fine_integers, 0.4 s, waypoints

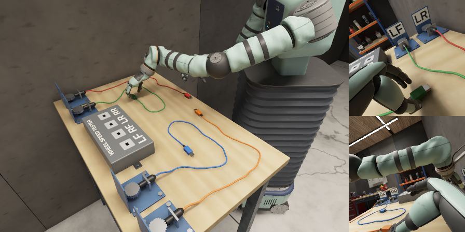R 400 91 89, -31 92 -25, 83 39 40, 81, tips 13 -10 103, 18 89 104, 3 90 105. L 679 111 35, 22 -21 -95, -68 -73 0, 36, tips 13 -15 105, 18 -63 106, 4 -64 105. Base. Camera 436 946 546, 6 -79 -61, -100 -5 -3
40016,9144,8906,-7929,-18247,-11490,8060,1268,-1040,10328,1781,8904,10426,342,8966,10527,67874,11087,3509,27837,-11013,4366,3577,1287,-1503,10466,1773,-6308,10555,357,-6372,10519,0,0,0

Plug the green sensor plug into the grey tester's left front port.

40055,9051,8893,-7931,-18248,-11486,8060,1258,-1031,10331,1785,8896,10429,337,8961,10529,68218,10739,1420,27869,-10999,4438,2223,1292,-2136,10465,1772,-5399,10555,359,-5632,10518,0,21,-4
